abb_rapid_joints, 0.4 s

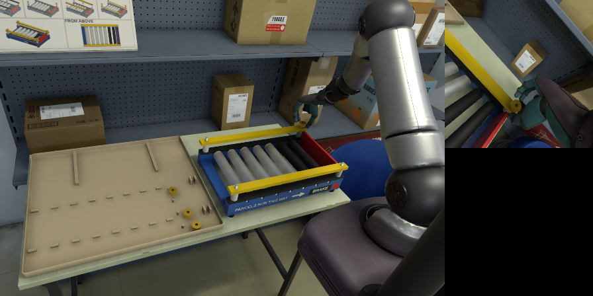R joints 11 50 -25 88 78 40 -100, 611 -195 133, 0 -1 -100, 97 25 0, 34, tips 15 22 124, 24 71 125, 6 71 125, -10 40 65, -21 39 59. Torso joints 665. Base. Camera -156 539 710, 71 -38 -59, -39 -91 13
MoveAbsJ [11.2,49.7,-24.6,88.0,78.4,40.4,-99.8], vmax, fine, tool0;
g_MoveTo 34.2;
Set_thumb [14.9,22.2,124.4];
Set_index [23.7,71.3,125.5];
Set_middle [6.4,71.5,125.4];
Set_ring [-9.9,40.3,65.0];
Set_little [-21.5,39.2,58.8];
Set_torso [664.7];
Set_base [0.0,0.0,0.0];

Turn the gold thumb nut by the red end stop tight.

MoveAbsJ [20.8,64.6,-20.3,55.5,53.7,82.4,-126.1], vmax, fine, tool0;
g_MoveTo 34.0;
Set_thumb [14.9,21.6,124.6];
Set_index [23.7,71.4,125.9];
Set_middle [6.5,72.0,125.4];
Set_ring [-9.9,40.3,65.2];
Set_little [-21.2,39.3,59.3];
